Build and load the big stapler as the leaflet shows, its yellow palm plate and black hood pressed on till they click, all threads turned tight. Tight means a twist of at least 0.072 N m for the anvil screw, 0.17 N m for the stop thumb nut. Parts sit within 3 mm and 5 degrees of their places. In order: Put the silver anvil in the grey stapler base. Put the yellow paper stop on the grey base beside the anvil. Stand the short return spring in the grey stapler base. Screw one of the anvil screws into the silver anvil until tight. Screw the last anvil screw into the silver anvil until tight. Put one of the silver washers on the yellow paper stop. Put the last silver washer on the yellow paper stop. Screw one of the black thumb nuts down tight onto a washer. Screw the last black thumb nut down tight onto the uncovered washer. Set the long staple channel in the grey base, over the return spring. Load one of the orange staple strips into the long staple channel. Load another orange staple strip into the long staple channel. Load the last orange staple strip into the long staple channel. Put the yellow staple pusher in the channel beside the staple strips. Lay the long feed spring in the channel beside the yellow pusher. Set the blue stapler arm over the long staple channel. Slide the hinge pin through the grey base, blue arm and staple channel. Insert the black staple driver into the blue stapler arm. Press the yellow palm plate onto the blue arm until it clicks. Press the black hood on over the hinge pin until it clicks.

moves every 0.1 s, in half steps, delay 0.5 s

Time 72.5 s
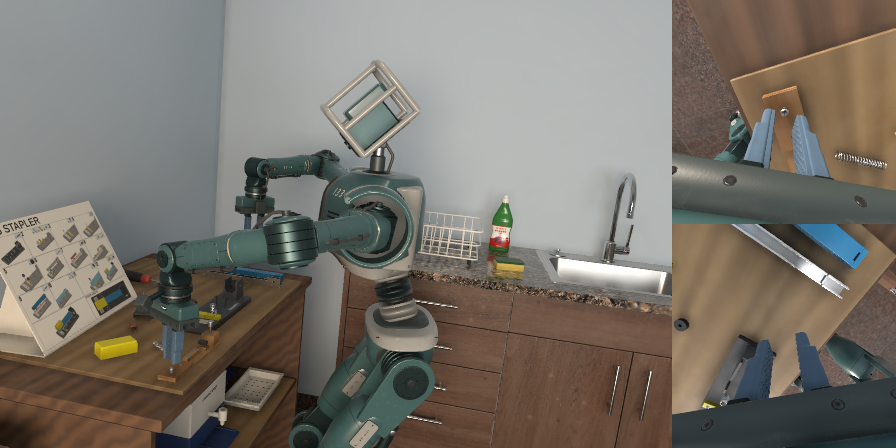C511 R445603685500600500585500553025e495546741 L427635528499600499426500568020e486556489

hold
L500500500500500500481
hold
hold
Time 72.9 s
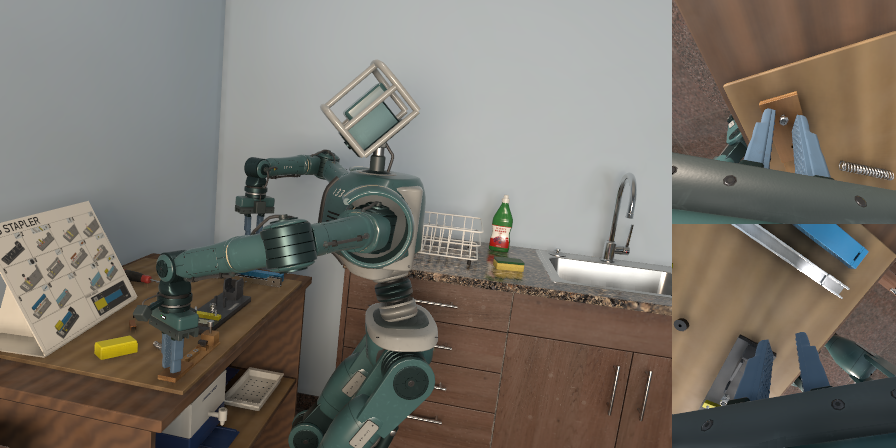C511 R445603685500600500585500553025e495546741 L427639528499600499426500568020e486558489

hold
hold
hold
L500490503500498500500
L500480510500492500500
